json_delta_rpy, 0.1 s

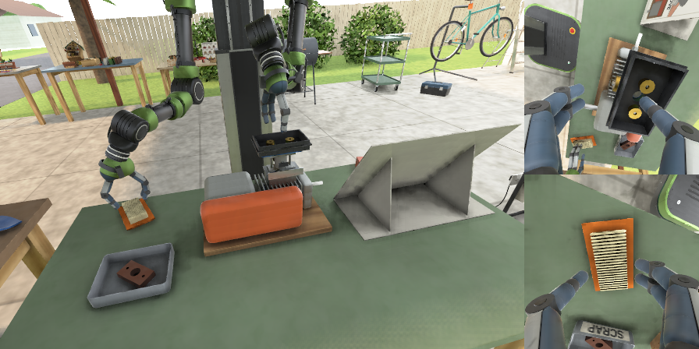R 493 -461 66, 0 1 -100, -44 90 1, 66, tips 0 -42 146, 12 41 147, -12 41 146. L 526 12 273, 0 0 -100, 98 20 1, 77, tips 0 49 145, 12 -46 146, -12 -46 147. Base. Camera 1222 -143 532, -85 13 -52, 18 98 -6

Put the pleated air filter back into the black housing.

{"left": {"position": {"x": -0.4, "y": 0.0, "z": 0.2}, "grip": 0.60}}
